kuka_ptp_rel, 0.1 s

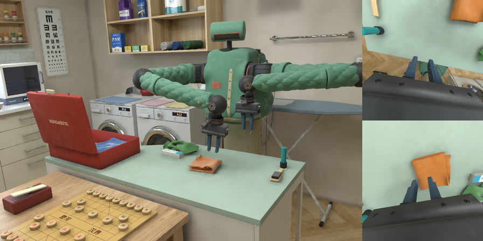R joints 94 2 -101 88 93 -86 77, 699 238 903, 1 -12 -99, 16 -98 12, 27. L joints 103 74 -103 141 90 -86 67, 496 316 963, 2 0 -100, 0 -100 0, 27. Torso joints 623. Base. Camera 1869 917 1375, -79 -57 -24, -58 82 -5

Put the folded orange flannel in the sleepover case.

R: PTP_REL {A1 -0.11, A2 -0.14, A3 0.04, A4 0.00, A5 -0.05, A6 0.09, A7 1.82}
L: PTP_REL {A1 0.03, A2 0.49, A3 0.11, A4 0.02, A5 0.06, A6 -0.18, A7 -0.45}
